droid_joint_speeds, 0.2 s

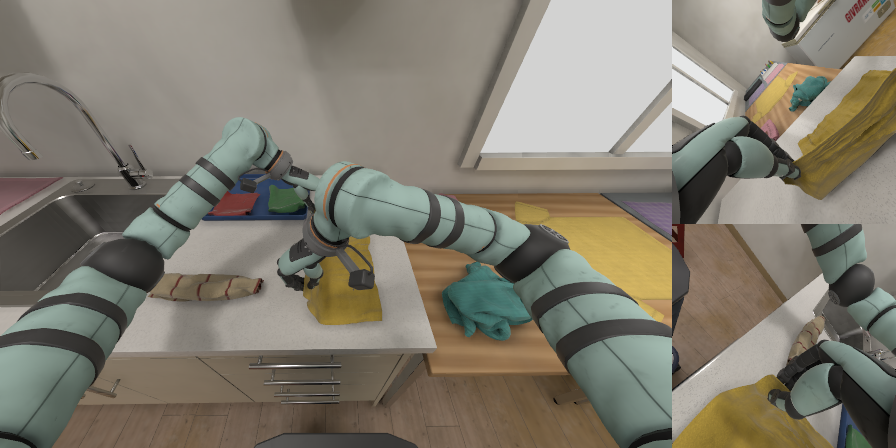R joints 80 30 -50 116 109 -101 35, 369 50 1020, 10 -14 -98, 0 99 -14, 1, tips 14 35 103, 17 47 104, 3 49 105. L joints 74 33 -32 71 125 -100 -15, 568 50 1025, 0 -14 -99, 0 99 -14, 0, tips 13 -36 106, 14 -44 106, 3 -37 104. Torso joints 235. Base. Head 0 35. Camera 154 0 1365, 73 0 -68, 0 -100 0

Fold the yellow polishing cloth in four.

[0.03, -0.12, -0.06, -0.10, -0.08, 0.03, 0.00, 0.99, 0.000, 0.000, 0.000, 0.000, 0.000, 0.000, 0.000, 0.000, 0.000, -0.05, 0.07, 0.03, 0.02, 0.05, -0.04, -0.04, 1.00, 0.000, 0.000, 0.000, 0.000, 0.000, 0.000, 0.000, 0.000, 0.000, 0.000, 0.000, 0.000, 0.00, 0.00, 0.00]
